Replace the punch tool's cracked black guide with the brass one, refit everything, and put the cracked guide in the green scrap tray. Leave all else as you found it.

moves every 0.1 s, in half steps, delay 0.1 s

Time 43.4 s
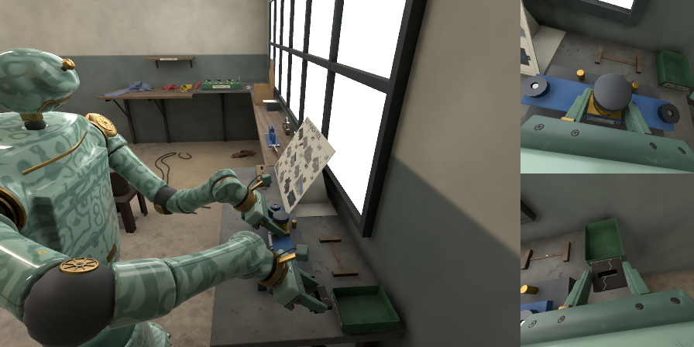C528 R535630358575565507509500400053e447565306 L517624414572569505507500400055e423621445

L498502502
R504496502 L494498502
R534494506500502498500 L474476501
R571494511 L450454500e499506518
R597494514498504500500 L430438511e501506532
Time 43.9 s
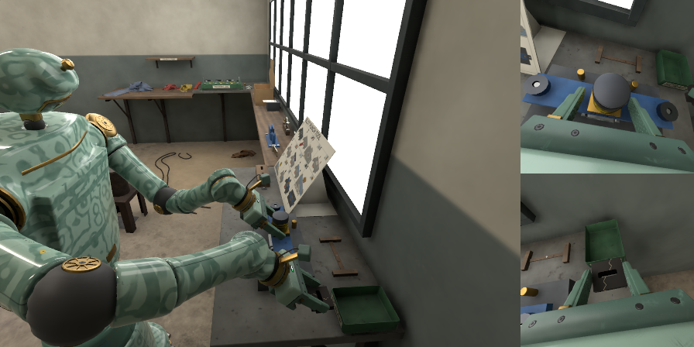C528 R538630358575565507509500400053e448566308 L515623413572569505507500400076e423622445

R605498515498506500500 L421432528e506502544
R587520514500506498500 L420434548e511498560
R556548509 L425442562e518492577
R526554505 L437452563e520484583
R508540502 L452462552e519478575
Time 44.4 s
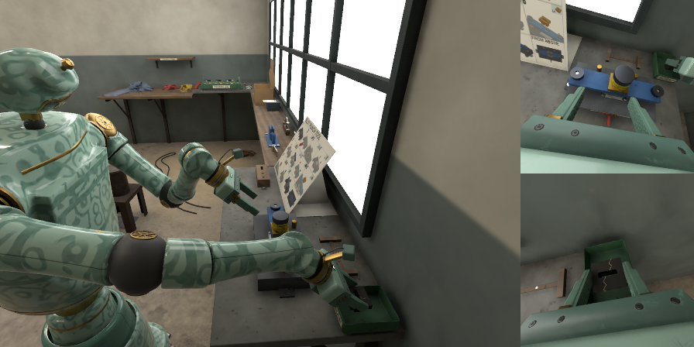C528 R560635361575566504505500400053e454577333 L496607422573568505507500400076e424622458

R500520498 L469476531
R498506500500500498500
hold
hold
R500498498500500500510
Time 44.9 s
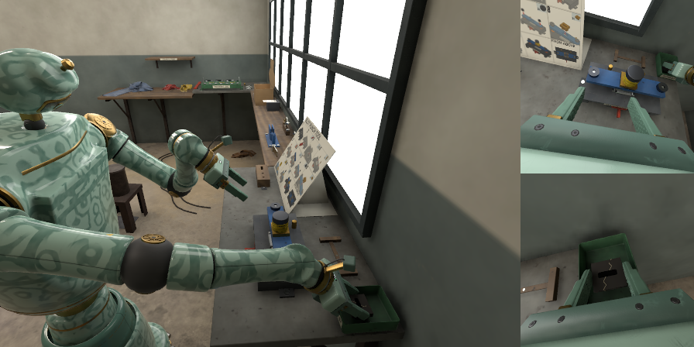C528 R561641361576565504505500400053e454583338 L490602429572569505507500400076e427619468

hold
R498500500
hold
R498494500
R496476500
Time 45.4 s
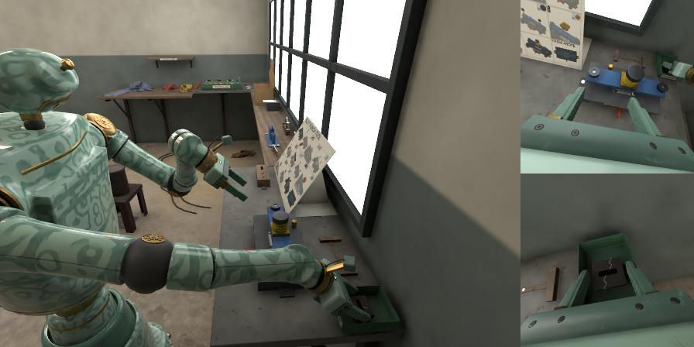C528 R561641361576565504505500400063e454583338 L490602429572569505507500400076e427619469

R490456500
R482436499
R470424497
R454426496
R438430495
